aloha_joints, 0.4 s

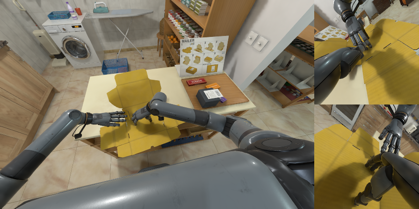R joints 27 37 -55 110 59 -57 -29, 437 12 858, 2 1 -100, 5 100 1, 82, tips 17 -2 124, 28 97 124, 6 97 125, -17 98 121. L joints 4 56 -24 110 91 -58 -61, 448 209 867, 4 -16 -99, -18 97 -17, 25, tips 58 -103 74, 33 -138 103, 6 -151 104, -22 -144 97. Torso joints 745. Base. Head -12 55. Camera 119 -13 1489, 56 -12 -82, -21 -98 0
[0.069, 0.983, -0.414, 1.927, 1.594, -1.012, -1.067, 0.26, 0.058, -0.103, 0.074, 0.033, -0.138, 0.103, 0.006, -0.151, 0.104, -0.022, -0.144, 0.097, 0.465, 0.644, -0.965, 1.916, 1.026, -0.999, -0.506, 0.86, 0.017, -0.002, 0.124, 0.028, 0.097, 0.124, 0.006, 0.097, 0.125, -0.017, 0.098, 0.121, 0.745, 0.000, 0.000, 0.000, -0.209, 0.959]

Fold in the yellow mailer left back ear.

[0.071, 0.985, -0.417, 1.934, 1.587, -1.011, -1.055, 0.28, 0.059, -0.103, 0.074, 0.034, -0.142, 0.097, 0.006, -0.154, 0.099, -0.022, -0.143, 0.098, 0.454, 0.648, -0.966, 1.897, 1.048, -0.988, -0.532, 0.89, 0.020, -0.007, 0.123, 0.028, 0.097, 0.124, 0.006, 0.094, 0.125, -0.017, 0.097, 0.121, 0.744, 0.000, 0.000, 0.000, -0.212, 0.957]
